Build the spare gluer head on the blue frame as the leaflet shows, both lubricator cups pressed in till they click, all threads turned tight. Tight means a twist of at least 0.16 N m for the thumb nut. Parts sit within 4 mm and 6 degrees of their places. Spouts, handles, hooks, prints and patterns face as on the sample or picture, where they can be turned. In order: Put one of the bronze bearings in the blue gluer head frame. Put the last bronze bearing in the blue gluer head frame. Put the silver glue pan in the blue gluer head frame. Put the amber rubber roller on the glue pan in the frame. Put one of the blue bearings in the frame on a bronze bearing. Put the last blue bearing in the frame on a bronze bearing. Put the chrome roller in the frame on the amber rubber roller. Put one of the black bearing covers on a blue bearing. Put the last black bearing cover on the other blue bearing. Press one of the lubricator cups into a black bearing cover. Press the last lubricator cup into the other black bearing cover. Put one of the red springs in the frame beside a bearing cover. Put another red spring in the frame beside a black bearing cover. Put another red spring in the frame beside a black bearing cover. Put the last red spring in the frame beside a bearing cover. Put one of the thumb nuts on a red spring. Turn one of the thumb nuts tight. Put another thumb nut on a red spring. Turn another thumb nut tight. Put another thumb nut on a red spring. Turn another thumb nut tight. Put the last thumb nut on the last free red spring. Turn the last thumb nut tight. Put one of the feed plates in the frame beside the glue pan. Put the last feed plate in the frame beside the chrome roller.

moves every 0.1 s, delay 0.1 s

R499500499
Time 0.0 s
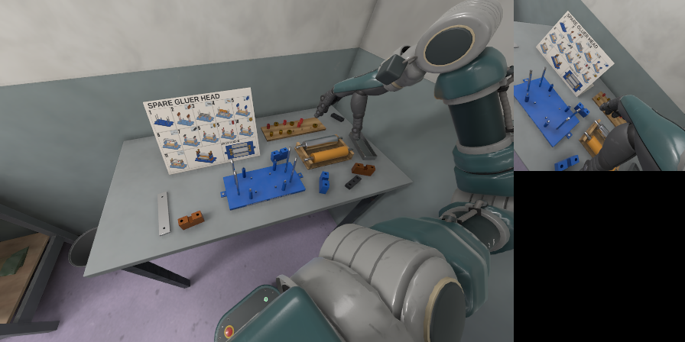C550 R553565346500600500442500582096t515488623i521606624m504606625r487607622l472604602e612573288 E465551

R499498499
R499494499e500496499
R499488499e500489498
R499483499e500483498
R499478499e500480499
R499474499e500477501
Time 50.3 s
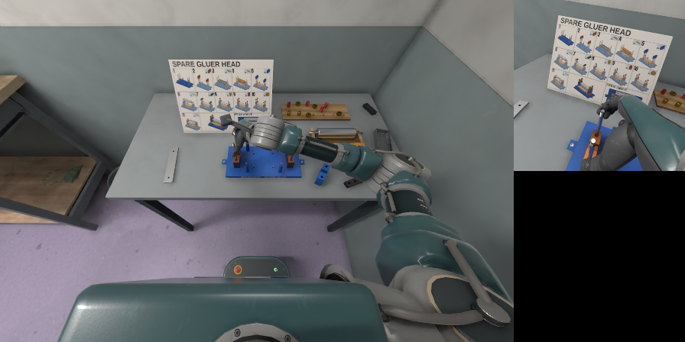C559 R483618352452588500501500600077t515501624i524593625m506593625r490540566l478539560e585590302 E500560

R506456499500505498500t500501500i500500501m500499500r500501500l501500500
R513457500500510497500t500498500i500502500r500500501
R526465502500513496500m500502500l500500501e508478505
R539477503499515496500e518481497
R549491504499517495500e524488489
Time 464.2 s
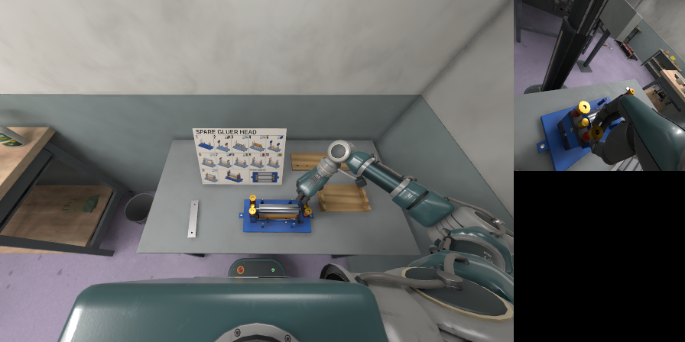C559 R550657316500600500414500449017t513531624i524563625m506562624r491540563l479539556e611593268 E500560

R498500499500556499500t505514496i498493498m500496499l500501498
R498500499501552500500t505511497i499495498m499498499r500500497l500500498
R499500499501549500500t505508498i499496499m499500500l500500498
R498500498501545500500t504506498i499497499m500501500r499501497l500501498e508491473
R497500498501542500500t503507498i499495499e499510469
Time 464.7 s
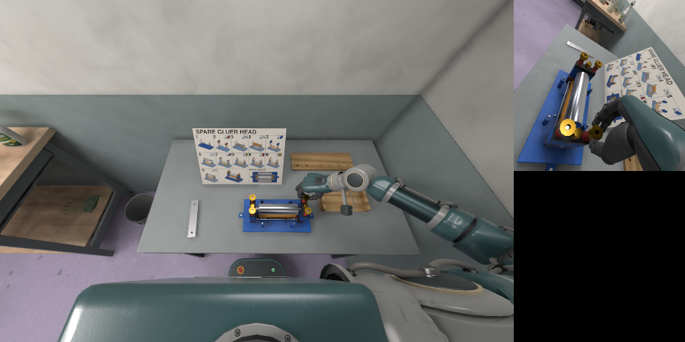C559 R551657317501600499408501540018t515530624i524564625m506562624r491540559l479540553e621582251 E500560

R495500498501543501500t503509498m500499500l500501499e488532459
R496500499501546500500t504515496i499493498m500496499r500502499e474550452
R498500499501550500500t505520494i499492498m500494498e459560451
R499500499500555499500t506517495i499494498m500496498
R499500500500558499500t506514496i499495498m500498499r500501499
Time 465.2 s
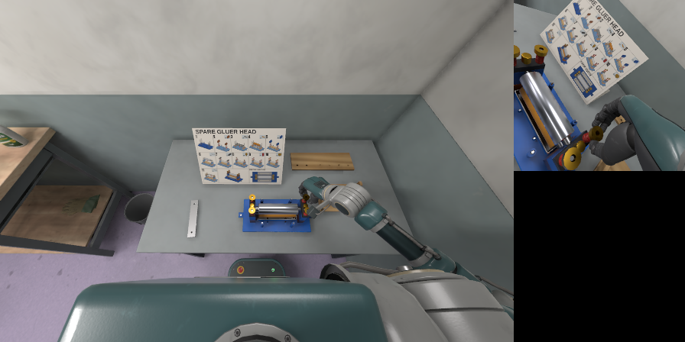C559 R550657317499600499475500597017t514530624i523562625m506561624r490542557l478541552e606607227 E500560

R499500500500559499500t506511497m500499499
R499500500501560499500t503507499i500497500m500499500
R499500500500560498500t500501500i500499500m500499500r500499500
R498500500500542499500t499500500i500501500m500501500
R498500501500499499500t500499500m500501500e504499501
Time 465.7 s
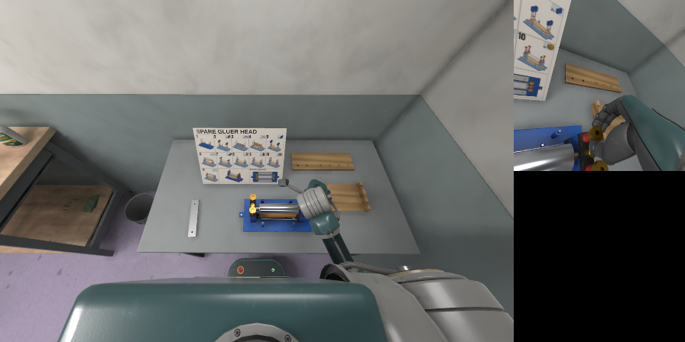C559 R551657317499600500562501578019t513529624i523563625m506562624r490542556l478541551e573629223 E500560

R500500501500461499500t501498500i500502500m500501500e559475492
R502500499500445499500t501498499i500503500m500501499
R500499499500442500500t501495499i500507500m500506500r500499502l500499501
R497499500500442501500t501494500m500507501r500499506l501497503
R496499500500444501500t501497500l500498505
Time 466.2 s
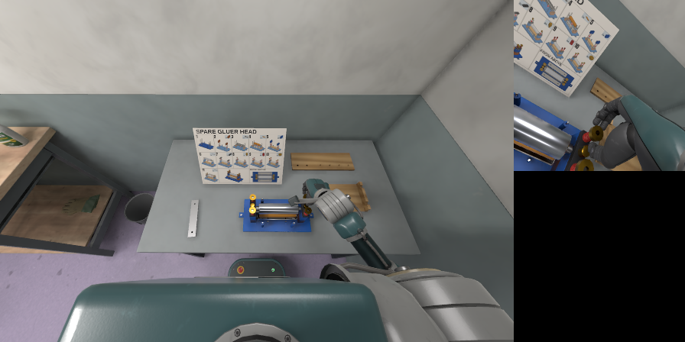C559 R551658317500600499494501600030t514523624i523569625m506568624r490541558l478541552e594617223 E500560

R497498500501448501500
R499498500501452501500t500501500m500501500r500500502l500500502
R500499501500455501500r500500502l501500502
R500499501500458500500r500500502
R499499500500458500500r500500502l500500502
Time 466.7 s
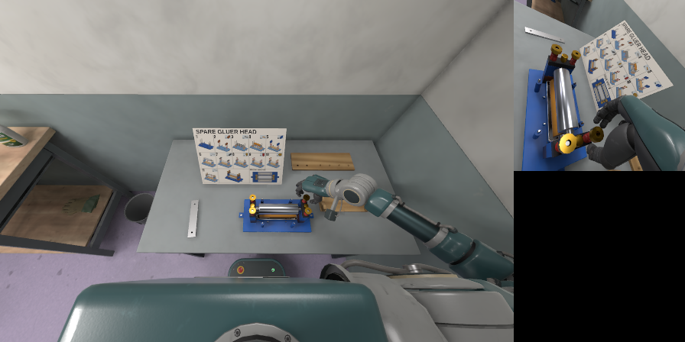C559 R550657316500600499420501559034t515522624i523571625m506571625r490541564l479539557e619588241 E500560

R498500498500453501500
R497499498500447502500t500501500i500499500m500498500r500499502l500500501
R497499499500444501500t500504500i500496500m500495500
R498499499500442500500
R498499499499442500500t500503500i500496500m500495500
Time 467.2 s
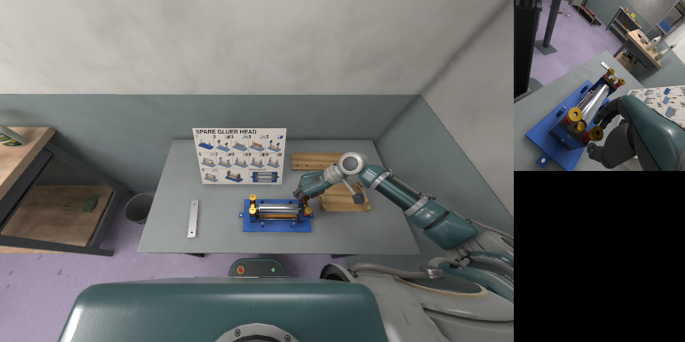C559 R550657316500600500403500474029t515524624i523569625m506568625r490540566l479539559e615593256 E500560

R498499498499442500500t500503500i500496500m500496500
R499499498500442499500i500496500
R499499498500446499500t500500501m500499500e481498538
R499500499500483499500t501507499i500497499m500497499r500500499
R499500500500527499500t502519494i499491497m500491496r500500497l500501498e513492488
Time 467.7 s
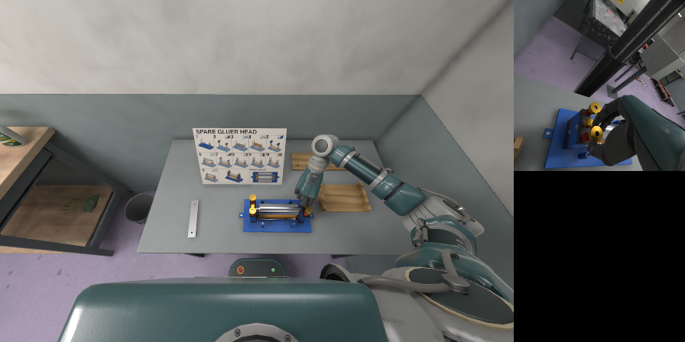C559 R551657316499600500466500406022t515527625i523564625m506563625r490540566l479539559e604598276 E500560

R501500498500552499500t503530488i498485495m499486494l501500497
R500500498500558500500t504527489m499489495r500500497l501501497e523493459
R499500498500559500500t506525490i498485495m499488495r500500497l501501498
R499499498500558500500t506521493i498488497m500490497r500500497l500500498
R499499499500555500500t506517495i498491498m501493498r500500497l500500498
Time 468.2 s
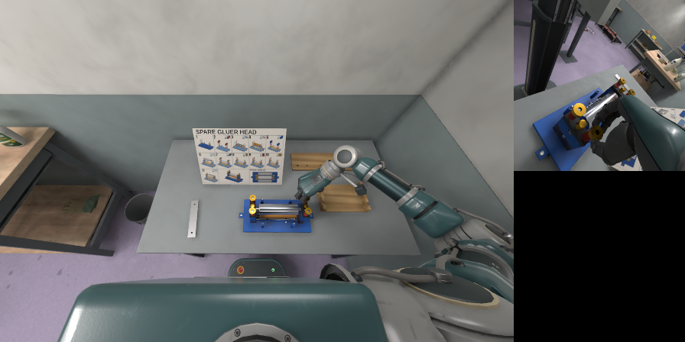C559 R550657316500600500405500470015t512531623i524563625m505560624r490540562l479540555e613594262 E500560

R499500499500553500500t506512497i499493498m501495498r500500497l500500498
R499500498501550500500t505508498i499495498m500497499l500501498
R498500498501547500500t504506499i499496499m500498500r500501498l500501498e506494470
R496500498500545500500t503503499i499497499m500499500e494519462
R496500498500548500500t503503500i500498500m500501500r499502500l500501500e477544451
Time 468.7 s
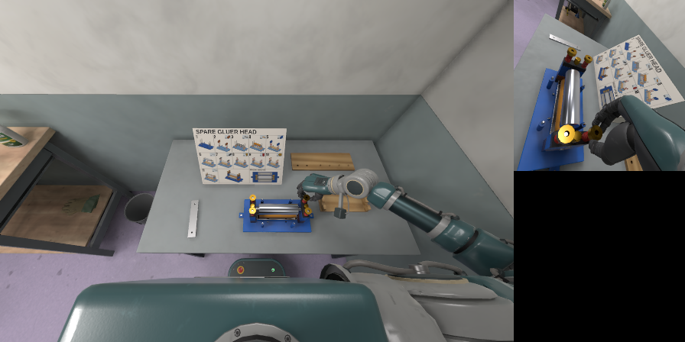C559 R551657317500600499417500555018t514529624i523563625m506560625r491540558l479541552e621585246 E500560

R497501498501552500500t503502500r499501501l500500502e462557447
R499500498501556499500t503503500i500499500r500500503l500499503
R500500499501558499500t502503499i500501500
R500500500500559499500t502502499r500500503l501499502
R500500499500560499500r500500502
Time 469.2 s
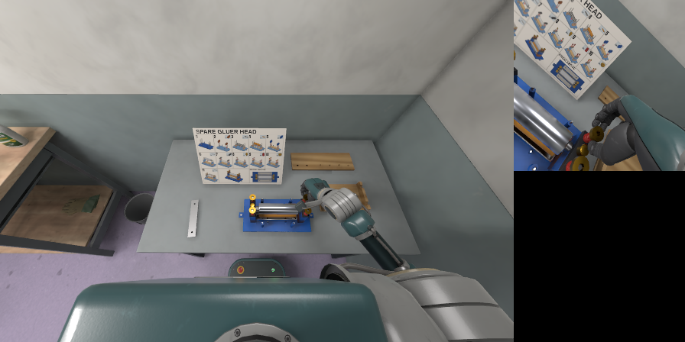C559 R550658317499600500496500600021t515527625i524563625m506563625r490541561l478540555e600613224 E500560

R500500499500560499500t500501500m500499500r499500500l500500501
R500500499500558499500t499499501r500500498l499500499e421532514
R499499499500540498500t500498501m500501500
R499499499500518498500t500498500i500501500m500502500e482506510
Rt500497500i500503500m500502499
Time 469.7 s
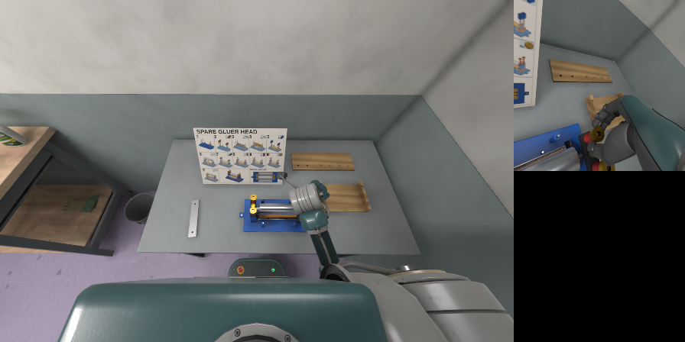C559 R551658317499600500573500568023t515526625i524564625m506564626r490541560l478540555e562633223 E500560

R500499499500501500500t500496499i500506500m500505499
Rt500496500i500507500m500507500r500500502l501500502
Rt500498500r500499504l501500503
R499500499500499500500i500502500r500499505l501499504
R500500500500481500500r500500502
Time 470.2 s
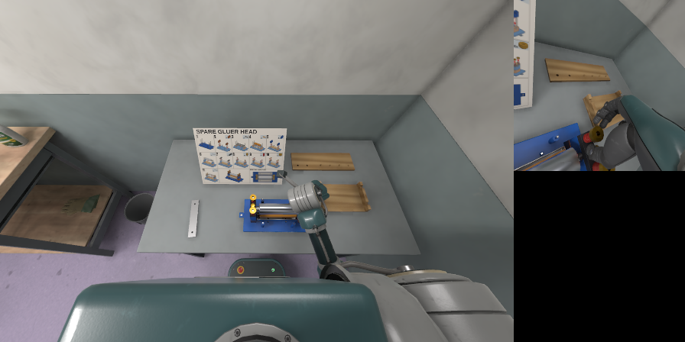C559 R551657317499600500575500567035t515521625i524572625m506571625r490540563l478540557e561633225 E500560

R500499500500459500500r500500502
R500499499501446500500e580465487
R499499499501442500500t500501500
R498498500500441501500
R497498500500442501500
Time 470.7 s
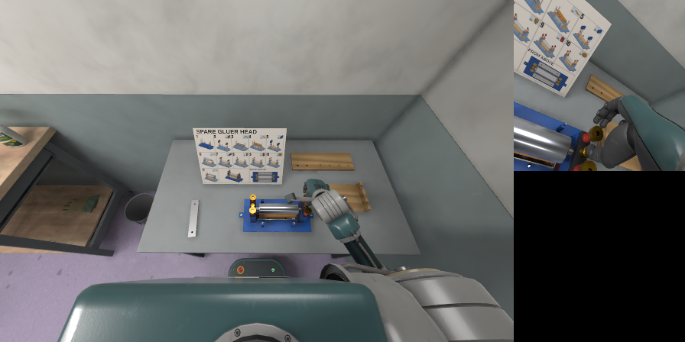C559 R551658317501600500505500600035t515522625i524572625m506572625r490540566l479539559e588621221 E500560

R497498500500445501500
R497499500500449501500
R499498500500452501500
R501498500500455501500
R501499500500457501500
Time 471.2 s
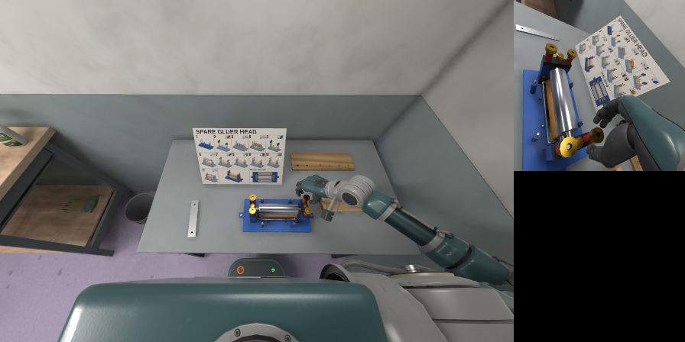C559 R550657316501600499423501564035t515522625i524572625m506572625r490540566l479539559e618591239 E500560

R499499499500454501500
R498499499500449501500t500502500i500499500m500499500
R498498499500445501500t500506500i500495500m500495500
R498499499500442501500i500495500
R498499499500442500500t500506500i500495500m500495500
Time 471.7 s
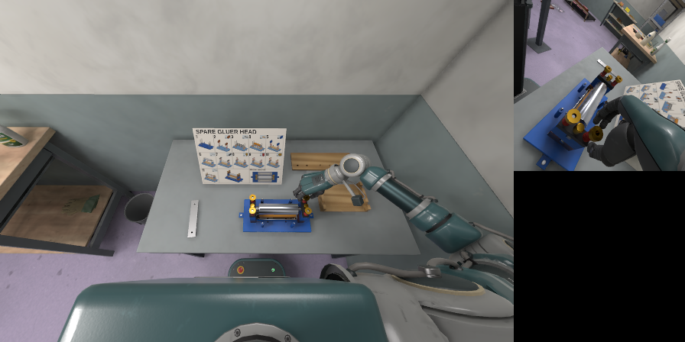C559 R550657316500600501405500470026t515527625i524568626m506568625r490540566l479539559e613595259 E500560

R499499498500442499500t500502500i500499500m500499500
R499499498499442499500t501511497i499495499m500496498r500500499l500501499
R499500499499442499500t502522492i499490497m500491496r500500497l501501498e477502541
R499500499500470499500t503532486i498486495m499486494l501500497e491494524
R498499498500515499500i498487495r500500497l501500497
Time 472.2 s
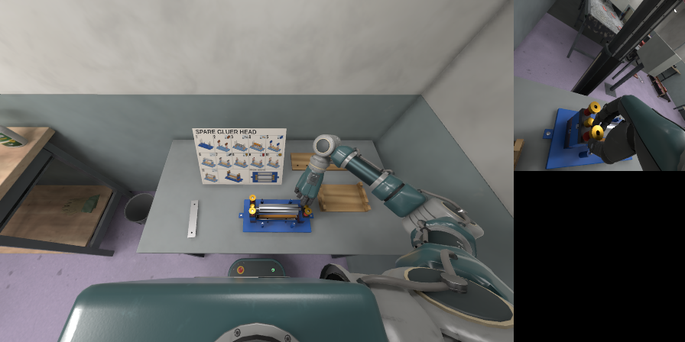C559 R551657316500600500464500407017t518532624i524564625m506564624r490540563l479539557e603597277 E500560

R498499498500547499500t501529488i498485495m499487495r500500497
R498499498500557500500r500500497l500500498
R497499499500559500500t500527489i498487496m500488496r500500497l500500498
R497499500500559500500t500522492i498491497m500491497l500500498
R497499500501558500500t500517494i499494498m500494498r500501497l500501498
